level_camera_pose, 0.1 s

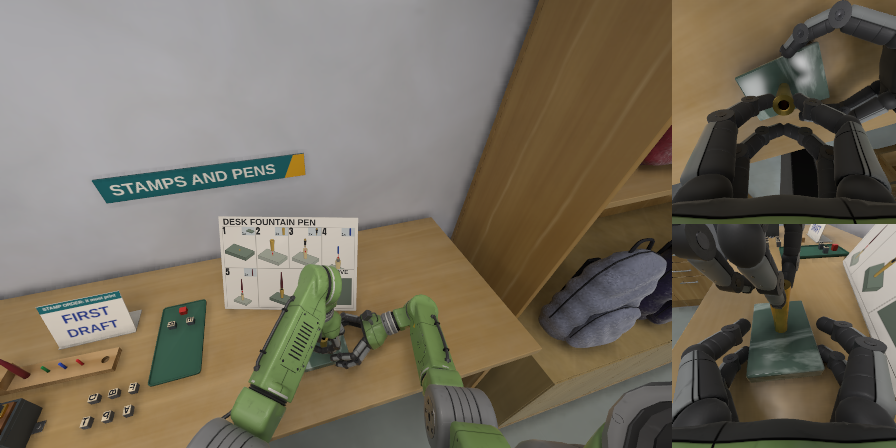R -3 769 375, -91 37 -16, -18 0 98, 73, tips 18 -45 147, 18 44 147, -18 46 146, -18 -48 146. L -35 718 350, -1 100 0, 99 1 -14, 16, tips 20 15 146, 18 -17 146, -18 -5 142, -18 5 142. Base. Camera 800, 0 66 76, 100 0 0
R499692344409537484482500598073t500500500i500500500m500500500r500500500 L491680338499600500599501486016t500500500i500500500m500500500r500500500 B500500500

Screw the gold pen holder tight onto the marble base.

R499693343409537483482500598073m500459491r500543491 L492680337500600500600500500001t499480490i500531484m500518489r500481489
